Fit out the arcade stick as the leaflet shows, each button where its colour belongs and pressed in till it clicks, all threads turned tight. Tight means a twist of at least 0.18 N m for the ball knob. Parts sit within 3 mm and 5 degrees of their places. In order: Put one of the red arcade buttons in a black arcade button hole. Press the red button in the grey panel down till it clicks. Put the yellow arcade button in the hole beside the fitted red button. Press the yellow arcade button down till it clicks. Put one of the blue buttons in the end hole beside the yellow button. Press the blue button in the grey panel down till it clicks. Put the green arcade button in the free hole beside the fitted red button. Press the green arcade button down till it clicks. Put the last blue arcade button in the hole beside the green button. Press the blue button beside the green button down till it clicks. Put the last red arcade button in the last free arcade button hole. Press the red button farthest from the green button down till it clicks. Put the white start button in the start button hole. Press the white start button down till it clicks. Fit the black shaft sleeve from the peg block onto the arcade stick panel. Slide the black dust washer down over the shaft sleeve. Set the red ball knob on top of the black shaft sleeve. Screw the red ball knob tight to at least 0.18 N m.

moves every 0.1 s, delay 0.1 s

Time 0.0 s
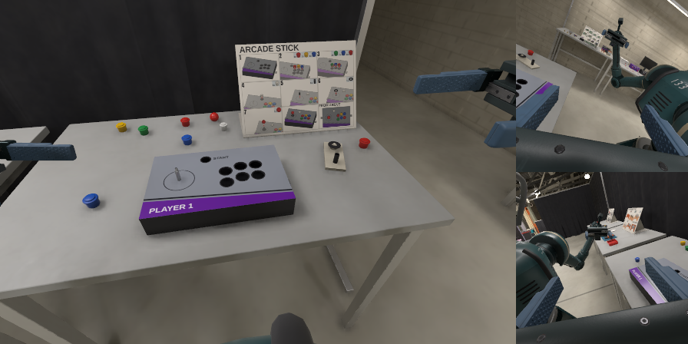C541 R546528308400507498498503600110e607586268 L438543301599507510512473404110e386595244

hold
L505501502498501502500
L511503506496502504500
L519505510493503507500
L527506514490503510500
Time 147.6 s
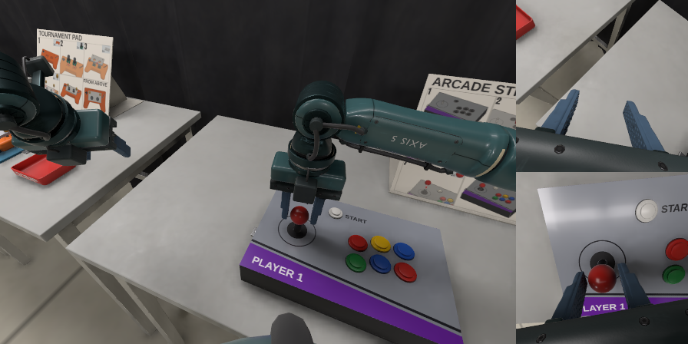C541 R517592322500600499600500499042e589546299 L427566341491579561599500516060e371546271

R500500500501446500500
R500500500500446500500
R500500500500447500500
R500500500501447500500
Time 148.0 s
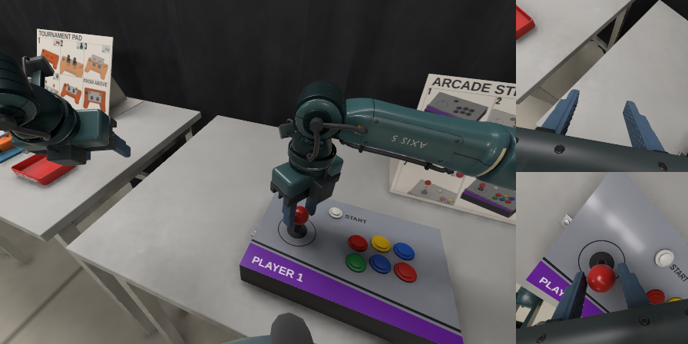C541 R517592322500600499569500572042e589546299 L427566341491579561599500516060e371546271

R500500500501447500500
R500500500500447500500
R500500500500447500500
R500500500500447500500
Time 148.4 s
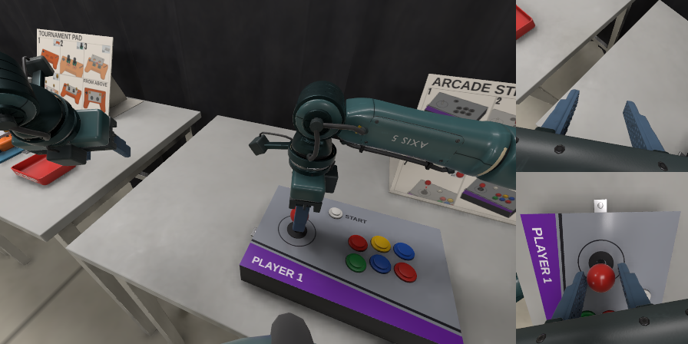C541 R517592322500600500495500600042e589545299 L427566341491579561599500516060e371546271

R500500500501447500500
R500500500501447500500
R500500500500447500500
R500500500500446500500
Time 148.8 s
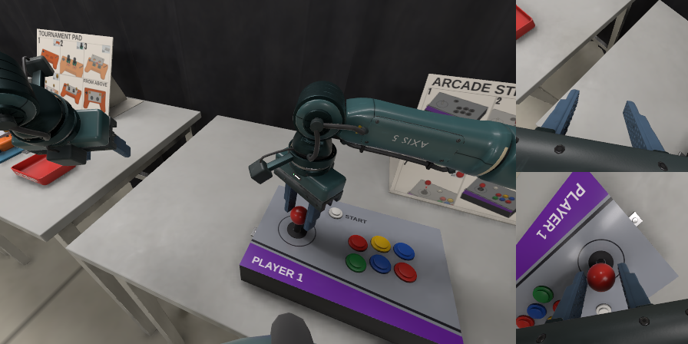C541 R517592322500600500418500557042e589545299 L427566341491579561599500516060e371546271

R500500500500447500500
R500500500501446500500
R500500500501447500500
R500500500501447500500
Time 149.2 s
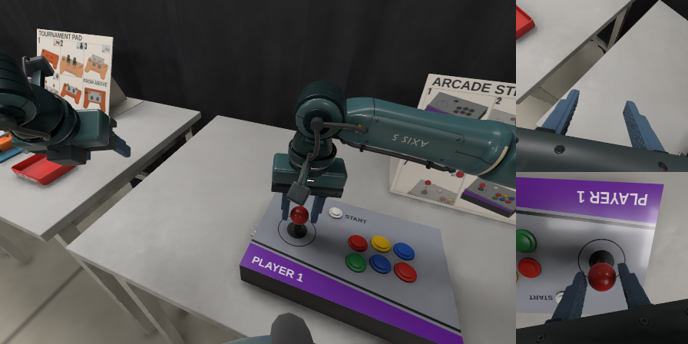C541 R517592322500600500402500480042e589545299 L427566341491579561599500516060e371546271

R500500500500446500500
R500500500500446499500
R500500500501455499500e501494500
R500500500501477500500
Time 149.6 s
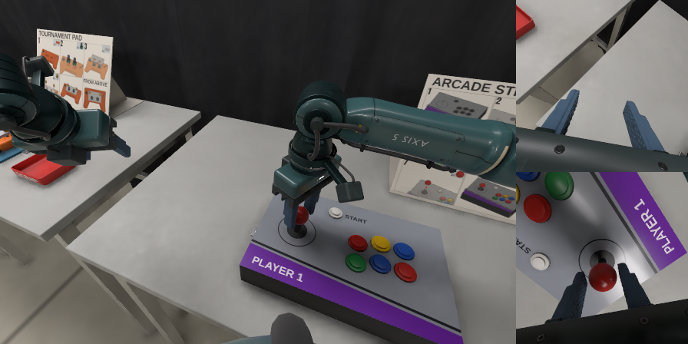C541 R517592322500600500444500417042e589544299 L427566341491579561599500516060e371546271

R500500500500494500500
hold
R500500500
R500500500500500500460
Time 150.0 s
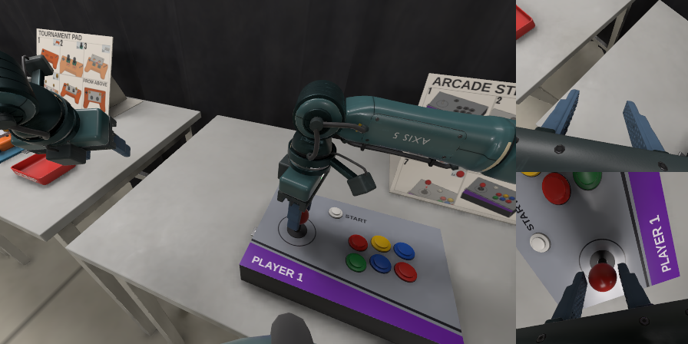C541 R517592322500600500449500414042e589543299 L427566341491579561599500516060e371546271

R500500500500500500460
R500500500500500500463
hold
R501500501500509500500
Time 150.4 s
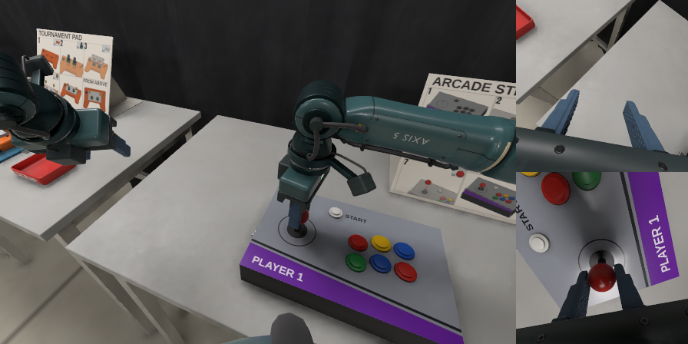C541 R517592322500600500449500414033e589543299 L427566341491579561599500516060e371546271

R501500501500530500500
R501500501500546500500
R501500501499552500500
R501500501499554500500
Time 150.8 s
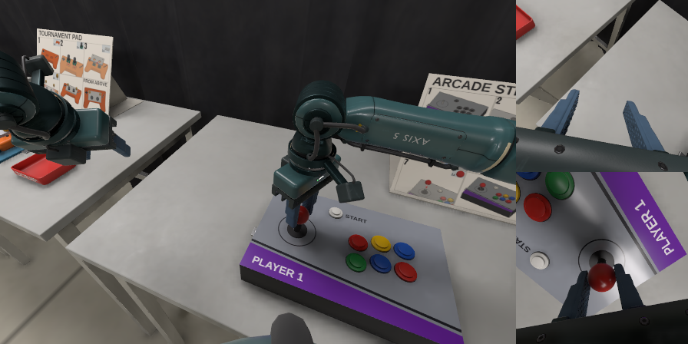C541 R517592322500600500410500457033e589543299 L427566341491579561599500516060e371546271

R500500501500555500500
R500500501500554500500
R500500501500554500500
R500500501500548500500
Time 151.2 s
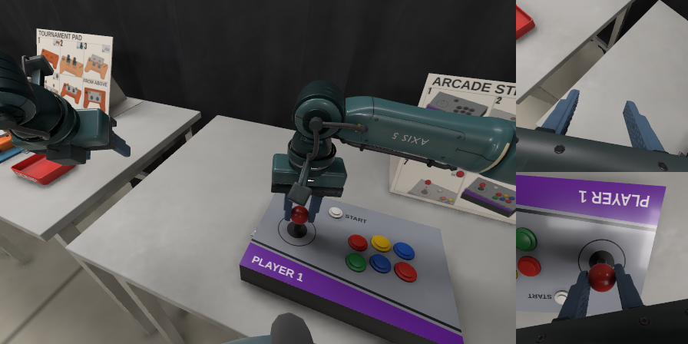C541 R517592322500600499404500527033e589544299 L427566341491579561599500516060e371546271

R500500501500535500500
R500500501500523500500
R500500501500519500500
R500500501500518500500
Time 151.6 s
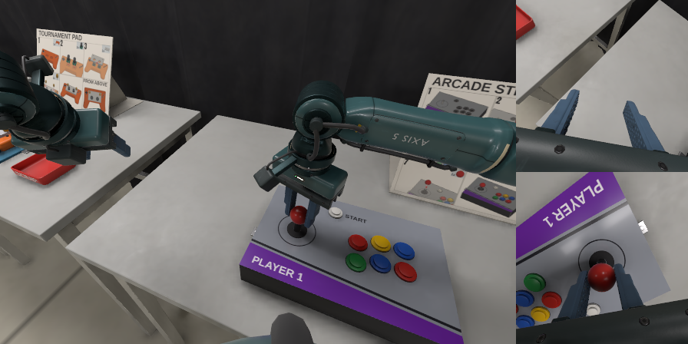C541 R517592322500600500430500571033e589544299 L427566341491579561599500516060e371546271

R500500501500518500500
R500500501500518500500
R500500501500517500500
R500500501500517501500
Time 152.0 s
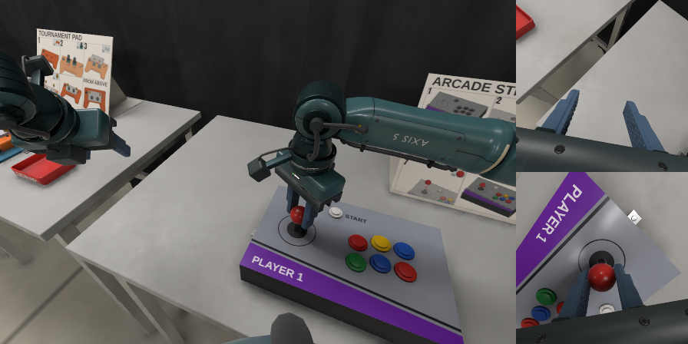C541 R517592322500600500451500587033e589544299 L427566341491579561599500516060e371546271

R500500501500518501500
R500500501500518500500
R500500501500518500500
R500500501499524500500
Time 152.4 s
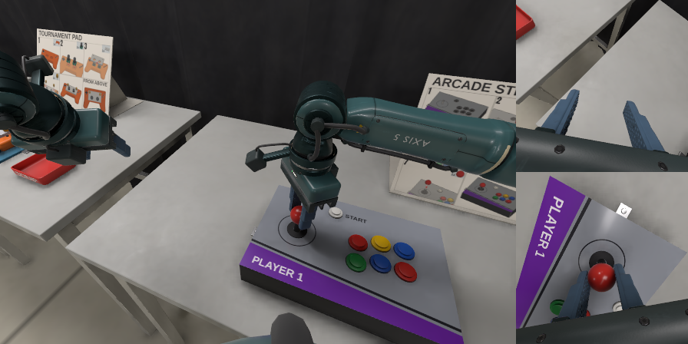C541 R517592322500600500473500596033e589544299 L427566341491579561599500516060e371546271

R500500501499537500500
R500500501499549500500
R500500501499553500500
R500500501499554500500
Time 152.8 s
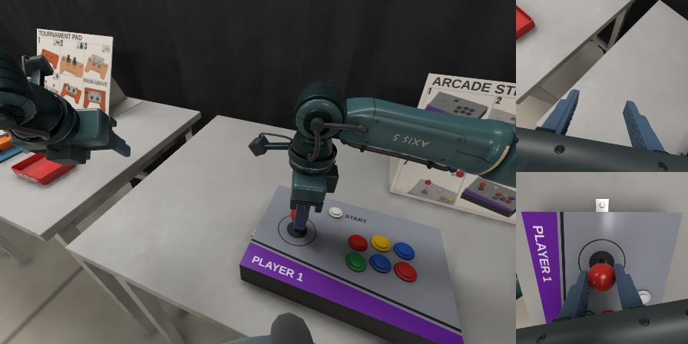C541 R517592322500600500533500594033e589545299 L427566341491579561599500516060e371546271

R500500501499554501500
R500500502500554501500
R500500502500553500500
R500500502500554500500
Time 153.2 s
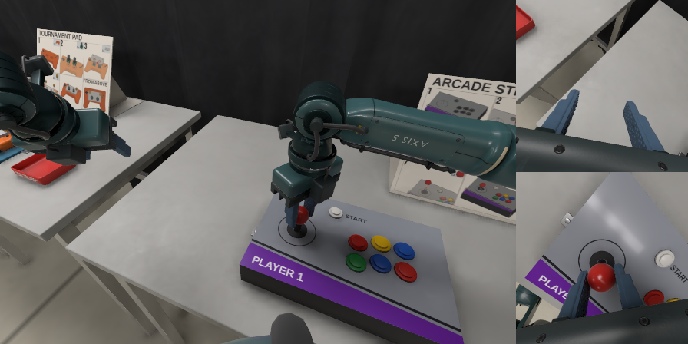C541 R517592322500600500591500541033e589545300 L427566341491579561599500516060e371546271

R500500502500554501500
R500500502500554501500
R500500502500554500500
R501500502500553500500
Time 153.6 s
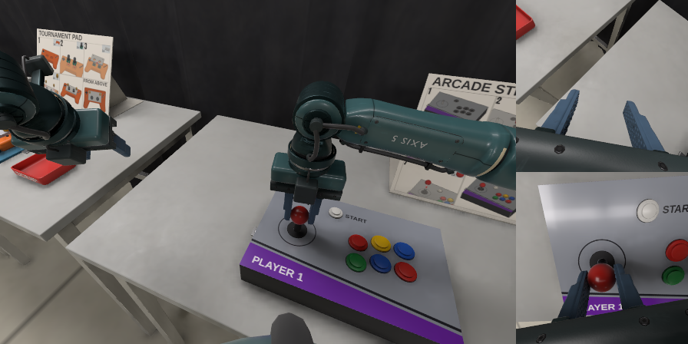C541 R517592322500600500588500453033e589546300 L427566341491579561599500516060e371546271

R501500502500554500500
R501500502500554500500
R501500502499553500500
R501500501499545500500
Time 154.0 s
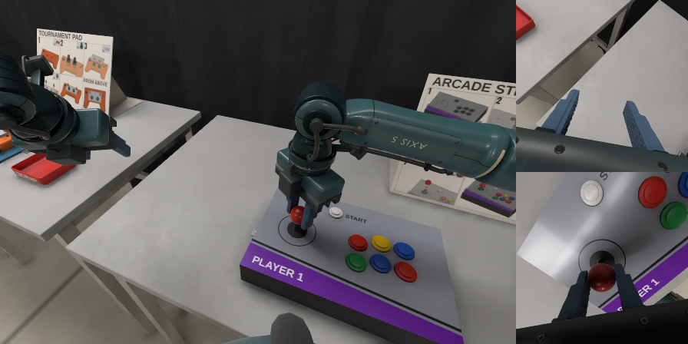C541 R517592322500600500536500407033e589547299 L427566341491579561599500516060e371546271

R501500501500524500500
R501500501500508500500
hold
hold
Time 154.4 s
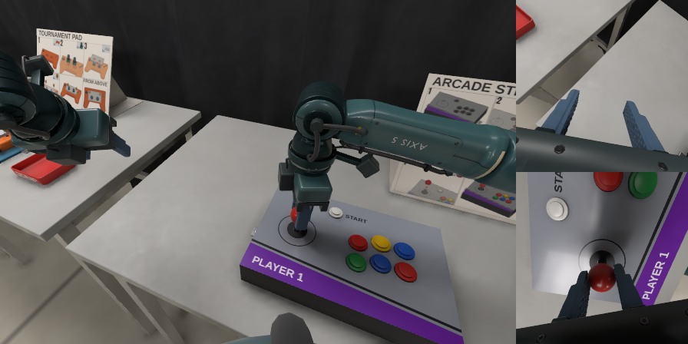C541 R517592322500600500504500400033e589547299 L427566341491579561599500516060e371546271

R501500501500500500510
hold
hold
hold
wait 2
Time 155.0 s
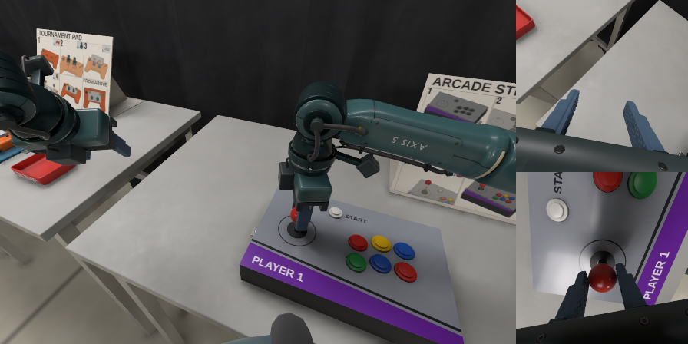C541 R517592322500600500504500400043e589547299 L427566341491579561599500516060e371546271

R500500500500492500500
R500500500500472500500
R500500500500457500500
R500500500500451500500
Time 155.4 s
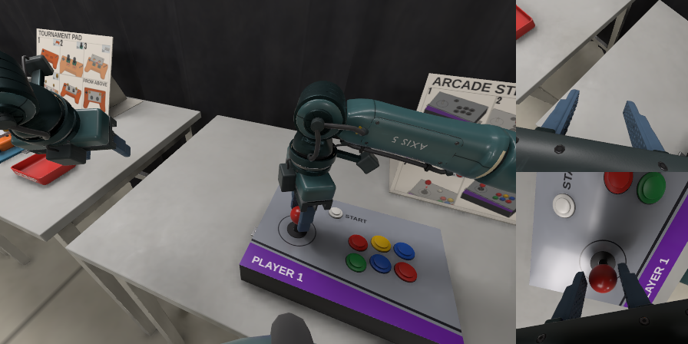C541 R517592322500600500531500405043e589547299 L427566341491579561599500516060e371546271

R499500500501450500500
R499500500501450500500
R500500500501450500500
R501500500501451500500
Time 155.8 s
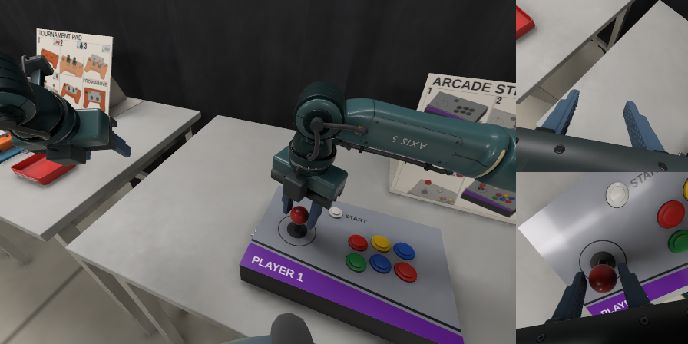C541 R517592322500600500588500452043e589546299 L427566341491579561599500516060e371546271

R501500500500450500500
R500500500500450499500
R500500500501450500500
R500500500501451500500
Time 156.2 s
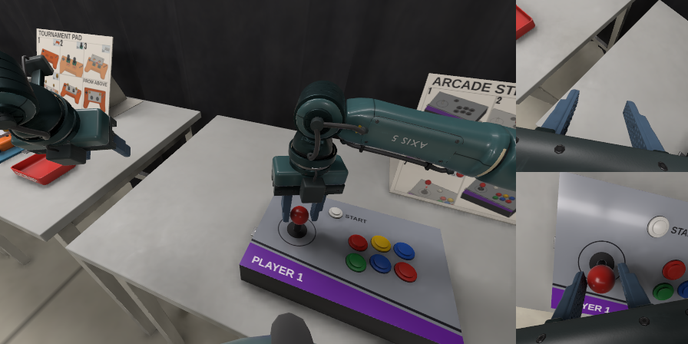C541 R517592322500600499597500526043e589546299 L427566341491579561599500516060e371546271

R500500501500458500500
R500500501500478500500
hold
hold
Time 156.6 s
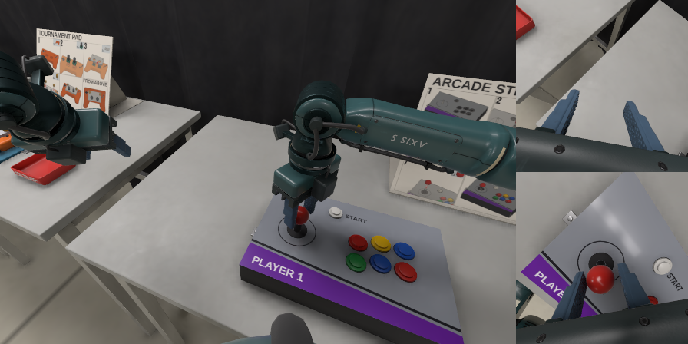C541 R517592323500600500574500568043e589546299 L427566341491579561599500516060e371546271

R500500500500500500460
R500500500500500500460
R500500500500500500460
R501500501500500500465
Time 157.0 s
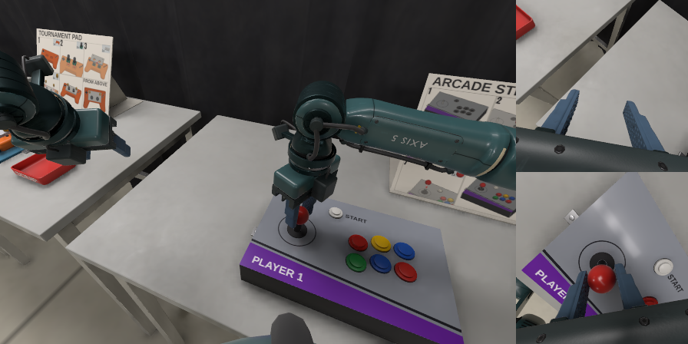C541 R517592322500600499573501568033e589546299 L427566341491579561599500516060e371546271

R501500501500502500500
R501500501500518500500
R501500501500537500500
R501500501500548500500
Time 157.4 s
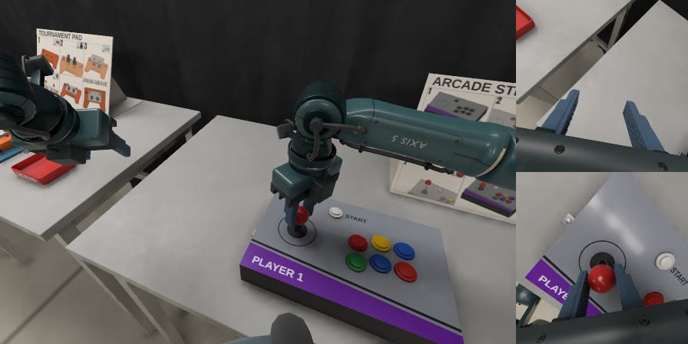C541 R517592322500600500589500546033e589546299 L427566341491579561599500516060e371546271

R501500501499550500500
R501500501499550500500
R501500501499549500500
R500500500500496500500
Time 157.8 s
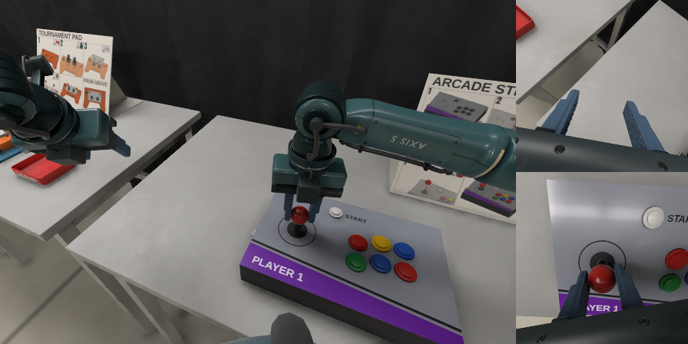C541 R517592323500600499597500474033e589547299 L427566341491579561599500516060e371546271

hold
hold
hold
hold
R500500499500505500500
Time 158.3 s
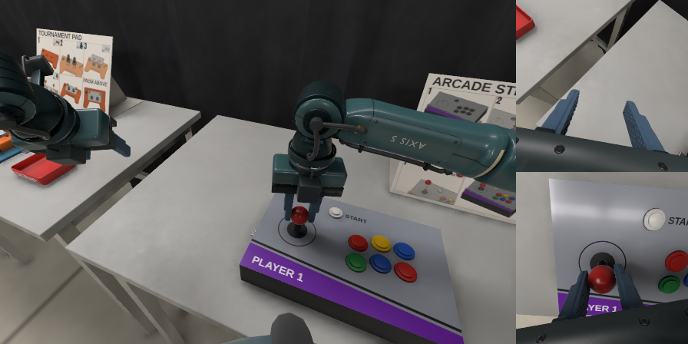C541 R517592323500600499600500494033e589547299 L427566341491579561599500516060e371546271

R500500499500510500500
R500500500500509500500
hold
hold
